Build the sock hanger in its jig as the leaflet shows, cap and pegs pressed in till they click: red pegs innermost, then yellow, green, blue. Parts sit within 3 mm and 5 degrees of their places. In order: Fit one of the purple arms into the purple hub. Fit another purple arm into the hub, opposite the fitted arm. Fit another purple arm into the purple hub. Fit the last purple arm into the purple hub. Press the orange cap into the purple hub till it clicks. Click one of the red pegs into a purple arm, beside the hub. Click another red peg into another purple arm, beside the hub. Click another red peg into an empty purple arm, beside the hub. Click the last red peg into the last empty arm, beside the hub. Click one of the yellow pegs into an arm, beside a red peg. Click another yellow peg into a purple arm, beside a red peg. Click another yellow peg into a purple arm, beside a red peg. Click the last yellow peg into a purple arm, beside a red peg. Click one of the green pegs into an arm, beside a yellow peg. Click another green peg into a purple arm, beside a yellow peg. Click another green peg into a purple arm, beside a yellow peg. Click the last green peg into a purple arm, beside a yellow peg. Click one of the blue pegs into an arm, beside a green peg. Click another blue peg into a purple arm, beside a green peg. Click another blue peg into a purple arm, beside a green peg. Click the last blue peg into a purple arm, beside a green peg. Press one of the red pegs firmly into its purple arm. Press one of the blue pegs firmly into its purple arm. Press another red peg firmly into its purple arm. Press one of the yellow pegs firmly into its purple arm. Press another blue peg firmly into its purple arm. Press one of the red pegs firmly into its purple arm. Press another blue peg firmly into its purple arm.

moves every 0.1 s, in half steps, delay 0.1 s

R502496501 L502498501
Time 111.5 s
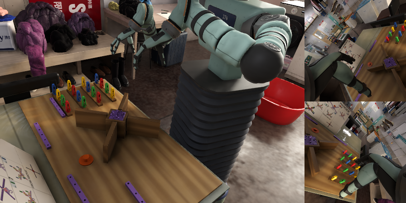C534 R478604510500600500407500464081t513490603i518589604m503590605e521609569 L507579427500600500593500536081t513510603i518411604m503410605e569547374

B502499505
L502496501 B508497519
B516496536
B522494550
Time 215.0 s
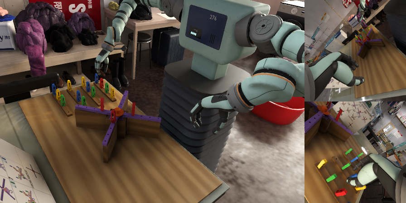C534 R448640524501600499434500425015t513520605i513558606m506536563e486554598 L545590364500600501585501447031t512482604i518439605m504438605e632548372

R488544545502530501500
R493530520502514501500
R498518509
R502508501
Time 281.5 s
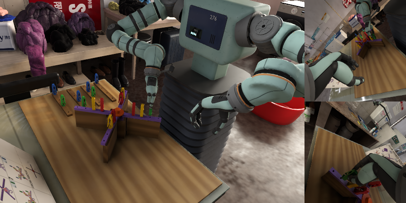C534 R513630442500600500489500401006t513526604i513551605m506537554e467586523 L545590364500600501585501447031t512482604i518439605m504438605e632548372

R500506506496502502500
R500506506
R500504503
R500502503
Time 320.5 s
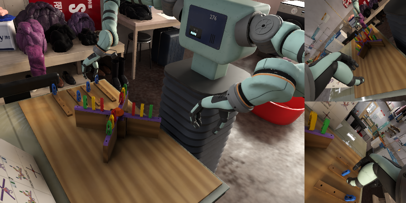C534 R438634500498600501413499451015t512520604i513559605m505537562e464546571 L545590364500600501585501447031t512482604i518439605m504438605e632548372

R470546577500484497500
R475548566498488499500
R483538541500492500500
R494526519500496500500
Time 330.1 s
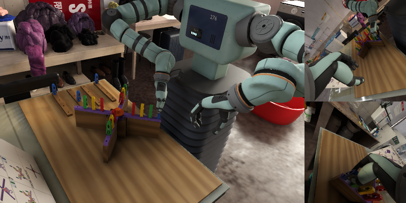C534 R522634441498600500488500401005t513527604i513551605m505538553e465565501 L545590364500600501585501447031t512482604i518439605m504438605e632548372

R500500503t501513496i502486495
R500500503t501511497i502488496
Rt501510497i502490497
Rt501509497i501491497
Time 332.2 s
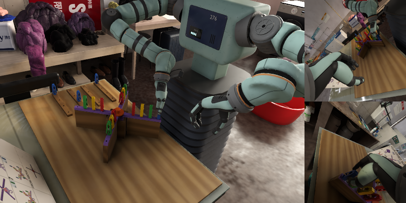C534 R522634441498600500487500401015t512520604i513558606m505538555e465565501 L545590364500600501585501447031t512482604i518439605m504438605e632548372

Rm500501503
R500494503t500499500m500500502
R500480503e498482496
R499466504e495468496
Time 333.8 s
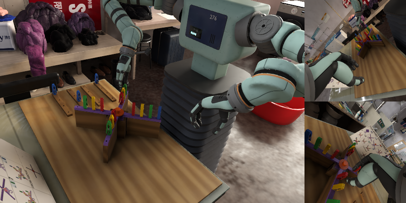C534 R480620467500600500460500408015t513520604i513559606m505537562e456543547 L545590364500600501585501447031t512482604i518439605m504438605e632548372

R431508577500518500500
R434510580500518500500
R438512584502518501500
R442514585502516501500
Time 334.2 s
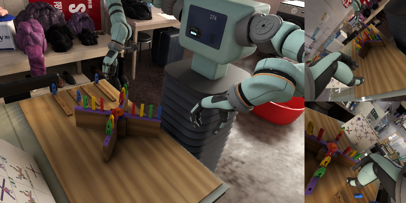C534 R463622484500600500448500415015t513520604i513559606m505537562e462539566 L545590364500600501585501447031t512482604i518439605m504438605e632548372

R445516588500516500500
R450518589500518500500
R454522590500518500500
R457524592500516500500
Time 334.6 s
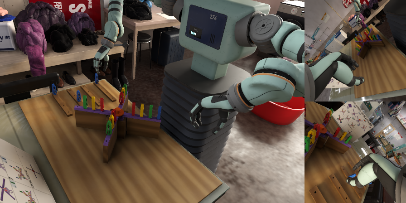C534 R451626504500600500437500422015t513520604i513559606m505537562e470536580 L545590364500600501585501447031t512482604i518439605m504438605e632548372

R461526594500516500500
R467530593502516501500
R471536591502516501500
R474542588500516500500
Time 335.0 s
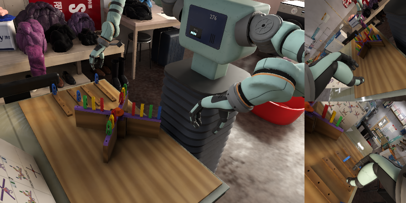C534 R442633525500600500428500431015t513520604i513559606m505537562e476535587 L545590364500600501585501447031t512482604i518439605m504438605e632548372

R480550578500514500500
R486554565499510502500e496530502
R492544540500506503500e494528500
R498528517e494524498
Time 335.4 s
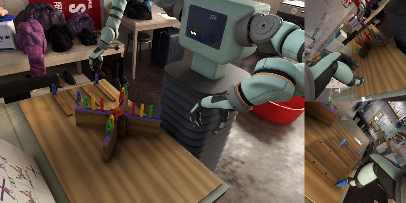C534 R437645542500600500421500438015t513520604i513559606m505537562e478539589 L545590364500600501585501447031t512482604i518439605m504438605e632548372

R502514507
R503508500
R500500500
R502498501
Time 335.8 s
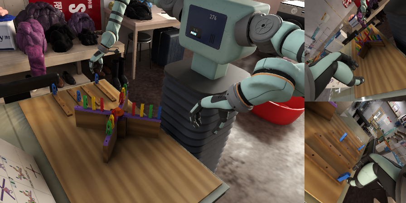C534 R437650544500600500421500439015t513520604i513559606m505537562e477543589 L544590364500600501585500447031t512482604i518439605m504438605e632548372

hold
R502498501
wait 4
R503496500
hold
R503496500
hold
hold
R502506501
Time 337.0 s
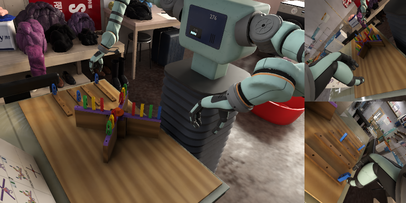C534 R437650544500600500421500439015t513520604i513559606m505537562e477543589 L545590364500600501585500447031t512482604i518439605m504438605e632548372

R502516501
R503522500
R503524500t500502500i500496499
R500518500500500500500t500504500i500493499
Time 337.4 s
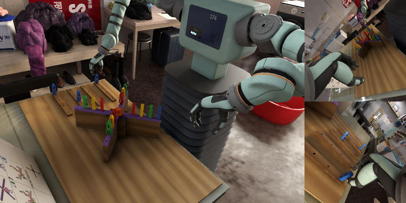C534 R437653544500600500421500439015t513520604i513559606m505537562e476546588 L545590364500600501585500447031t512482604i518439605m504438605e632548372

R502512501t500504500i500494500
R502506501t500504500i500496500
R503502500t500503500i500496500
Rt500503500
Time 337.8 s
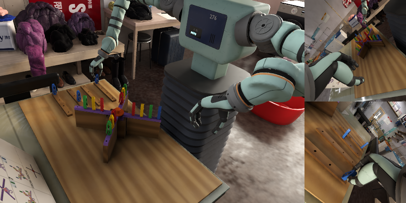C534 R437657544500600500421500439008t513524604i513552605m505537562e475549588 L544590364500600501585500447031t512482604i518439605m504438605e632548372

R502498501t500502499i500497499
Rt500506499i501493498m500500498
Rt501510497i502490496m500500497
Rt501509498
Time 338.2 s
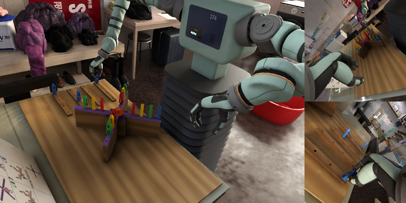C534 R437657544500600500421500439007t513524604i513551605m505537562e475549588 L545590364500600501585500447031t512482604i518439605m504438605e632548372

R502488501i502491498m500500497
R503474500500498500500i501492498
R508456491500488500500t501508498i501493498m500500497
R516440482500478500500t501507498
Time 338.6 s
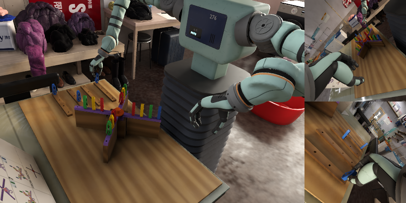C534 R437654544500600500421500439006t513525604i514550605m505537558e476547588 L544590364500600501585500447031t512482604i518439605m504438605e632548372

R528438471500462500500m500500497
R538442459498448499500i500493498
R542450454500442497500m500500498
R542458454501442498500
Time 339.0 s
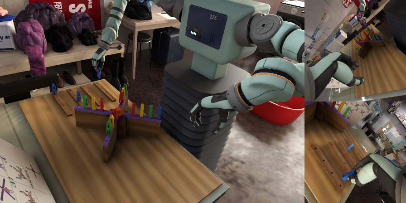C534 R442642537500600500441500419006t513525604i514550605m506537555e479538590 L545590364500600501585500447031t512482604i518439605m504438605e632548372

R542464452500442500500
R542468452498440499500m500501500
R542470452500440497500
R542472452501442498500i501493498e491514495
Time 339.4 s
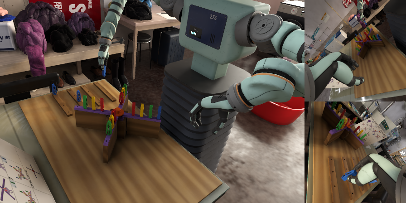C534 R451634527500600501482501402006t513525604i513550605m506537554e479536590 L544590364500600501585500447031t512482604i518439605m504438605e632548372

R542474454500442500500e486520488
R542478454498442499500
R541480453501442498500
R542482454501442498500
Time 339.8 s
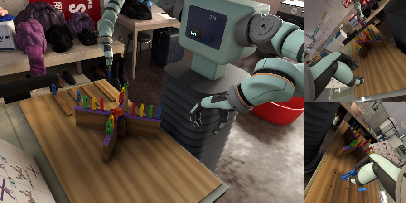C534 R460629517499600501526501404007t513525604i513551605m506538554e477539588 L545590364500600501585500447031t512482604i518439605m504438605e632548372

R542484454500442500500
R542484454500442500500
R542486454501442498500
R542490454500442500500
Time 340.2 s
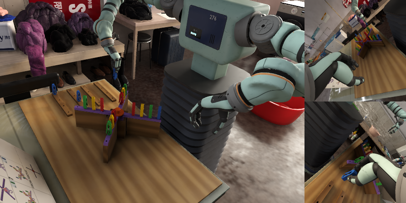C534 R469626506499600501566502425007t513525604i513551605m506538554e470545581 L544590364500600501585500447031t512482604i518439605m504438605e632548372

R541494456500442500500
R541498456500444500500
R538504459500448500500
R534508463500454500500
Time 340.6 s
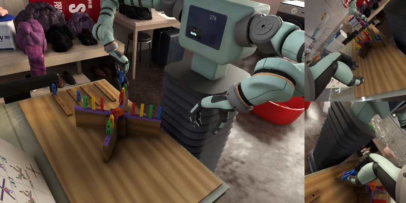C534 R478625496498600501592502462007t513525604i513551605m506538554e462552568 L545590364500600501585500447031t512482604i518439605m504438605e632548372

R525512474500466500500
R515514486500482500500
R508510497500492500500
R503506503
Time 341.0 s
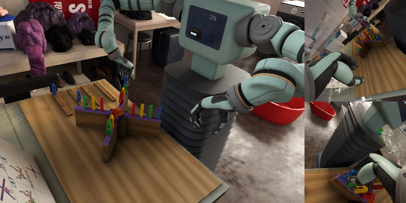C534 R484628489498600501599502487007t513525604i513551605m506538554e458557557 L545590364500600501585501447031t512482604i518439605m504438605e632548372

R500502503
R500500503
hold
hold
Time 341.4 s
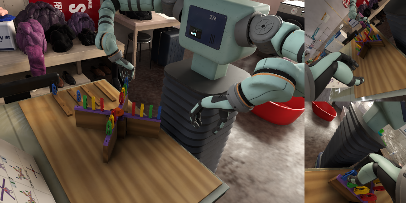C534 R484629490498600501599502488007t513525604i513551605m506538554e458558556 L545590364500600501585501447031t512482604i518439605m504438605e632548372

hold
Rt500506499
hold
R500498503
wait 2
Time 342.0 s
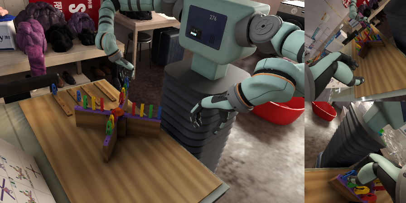C534 R484630490498600501599502488007t513525604i513550605m506538554e458558556 L545590364500600501585501447031t512482604i518439605m504438605e632548372

R503502503500500497500
R503506503497500495500
R502506504
R500504503
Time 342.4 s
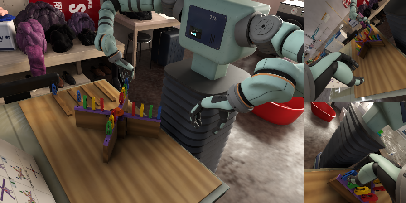C534 R484631490501600500599499488007t513525605i513550605m506538554e459559556 L545590364500600501585501447031t512482604i518439605m504438605e632548372

R502504501
R502502501
hold
R500500503
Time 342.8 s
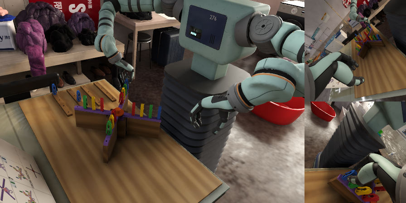C534 R484632490500600499599500488007t513525604i513550605m506538554e459559556 L545590364500600501585501447031t512482604i518439605m504438605e632548372

hold
hold
R502500501t501509497i502491497
R502502501t501518494i503483493m500499501
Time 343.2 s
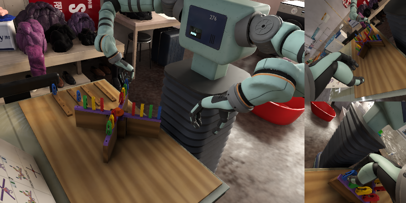C534 R484632490500600499599500488007t513525604i513550605m506538554e459559556 L545590364500600501585501447031t512482604i518439605m504438605e632548372

R502506501t503526489i505475487
R500508503502502501500t503526489i505474487m500500499
R500510503t503527489
R500514503500500500500
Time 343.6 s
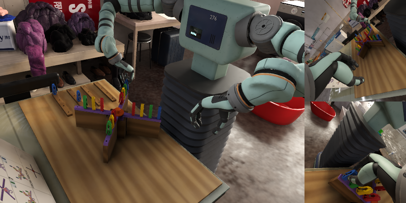C534 R484633490500600500599500487005t513526604i513549605m506537554e459560556 L545590364500600501585501447031t512482604i518439605m504438605e632548372

R500516503
R500514503
R500508503
hold
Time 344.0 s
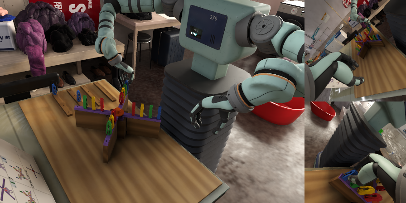C534 R484634490500600500599500487005t512526604i513549605m506538553e459561556 L545590364500600501585501447031t512482604i518439605m504438605e632548372

hold
R500502503t504524490i505477489m500500499
R500498503t503519493i503482492
Rt503516495i503485494
Rt501513496i500487495
Rt502511497i496489496
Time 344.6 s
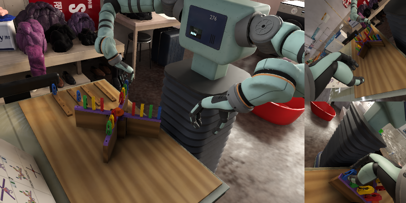C534 R484634490500600500599500487005t513526604i519549605m506538553e459561556 L545590364500600501585501447031t512482604i518439605m504438605e632548372

Rt504510498i499490497
Rt505509497i501491497
Rt504509498i501492498
Rt504508498i501493498
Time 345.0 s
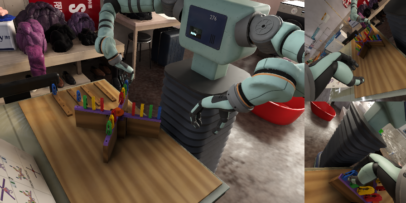C534 R484634490500600500599500488006t512525604i513550605m506538552e459561556 L545590364500600501585501447031t512482604i518439605m504438605e632548372

R502500501500506500500
R502500501500514500500
R500500503500516500500t503507498m500500501
R502500504498518499500
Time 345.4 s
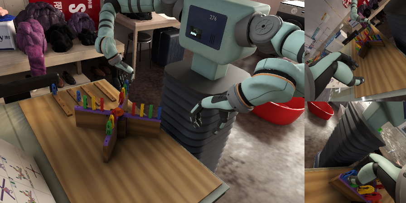C534 R484634490500600500598500483006t513525604i513550606m506538552e459561557 L545590364500600501585501447031t512482604i518439605m504438605e632548372

R502500504498516499500
R500500503500510500500i501493498
hold
R502500501
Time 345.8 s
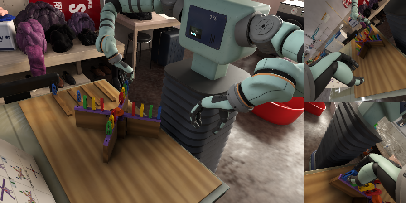C534 R484634490500600500596500472006t513525604i513550606m506537553e460561560 L545590364500600501585501447031t512482604i518439605m504438605e632548372

hold
hold
R500500503500490500500
R500500503500480500500
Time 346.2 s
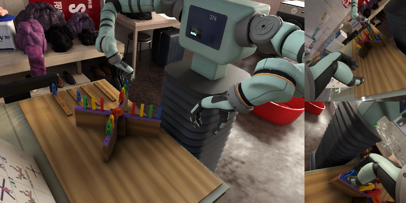C534 R484634490500600500596500472006t513525604i514550606m506537553e460561560 L545590364500600501585501447031t512482604i518439605m504438605e632548372

R502500501500474500500
R502500501500472500500
R500500503500478500500
R500500503500484500500
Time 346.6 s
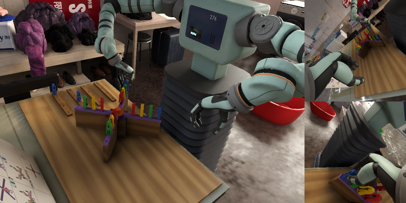C534 R484634490500600500599500490006t515525604i513550606m506537553e459561555 L545590364500600501585501447031t512482604i518439605m504438605e632548372

hold
Rt499507499m500500501
R502500504500498500500
hold
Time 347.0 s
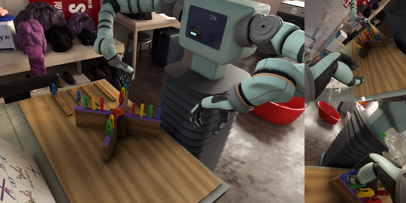C534 R484634490500600500600500497006t516525604i513550606m506537553e458561554 L545590364500600501585501447031t512482604i518439605m504438605e632548372

hold
R502500501500498500500
R502500501500494500500
R500500503500492500500t498507498
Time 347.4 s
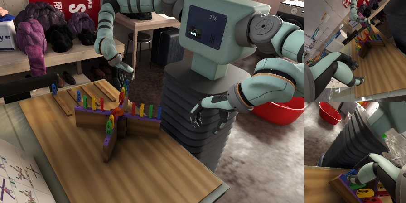C534 R484634490500600500600500498006t515525605i513550606m506537554e458561553 L545590364500600501585501447031t512482604i518439605m504438605e632548372

R500500503500492500500
R502500501500494500500
R503500503500496500500
hold
